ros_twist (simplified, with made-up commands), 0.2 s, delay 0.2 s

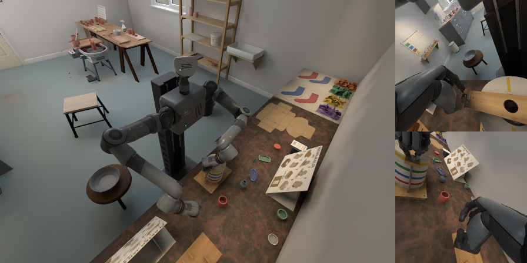R 471 -407 942, 0 2 -100, 71 70 1, 7, tips 17 30 108, 25 63 109, 6 44 75, -13 40 66. L 378 -152 955, 0 -1 -100, 80 59 -1, 3, tips 18 -33 123, 25 -62 125, 6 -44 71, -13 -40 63. Base. Camera 659 -635 1859, -42 55 -72, 77 64 4

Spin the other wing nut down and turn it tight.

right_twist: {linear: {x: 0.000, y: 0.000, z: 0.000}, angular: {x: 0.00, y: 0.00, z: 0.00}}
right_gripper: {position: 0.007}
right_thumb: {thumb_x: 0.000, thumb_y: 0.000, thumb_z: 0.000}
right_index: {index_x: 0.000, index_y: 0.000, index_z: 0.000}
right_middle: {middle_x: 0.000, middle_y: 0.000, middle_z: 0.000}
right_ring: {ring_x: 0.000, ring_y: 0.000, ring_z: 0.000}
left_twist: {linear: {x: -0.008, y: 0.000, z: -0.001}, angular: {x: 0.00, y: 0.00, z: -1.48}}
left_gripper: {position: 0.000}
left_thumb: {thumb_x: -0.004, thumb_y: 0.006, thumb_z: -0.002}
left_index: {index_x: 0.000, index_y: -0.006, index_z: 0.001}
left_middle: {middle_x: 0.000, middle_y: 0.000, middle_z: 0.000}
left_ring: {ring_x: 0.000, ring_y: -0.003, ring_z: -0.005}
cmd_vel: {linear: {x: 0.000, y: 0.000}, angular: {z: 0.00}}
